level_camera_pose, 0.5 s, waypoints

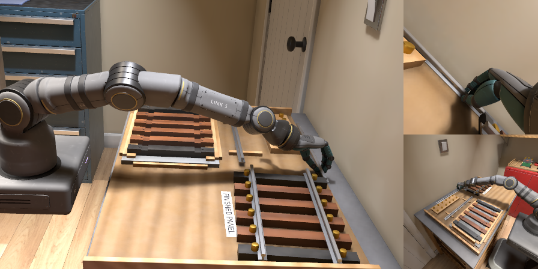R 330 543 1035, 41 91 3, 91 -41 6, 4, tips 14 31 105, 18 47 105, 4 47 106. Base. Camera 578, 2 41 91, 100 -6 0
R582636509541591503591459506004t500500500i500500500m500500500 B500500500

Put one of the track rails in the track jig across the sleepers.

R582636508541591503591459505014t499493500i500508500m500509499
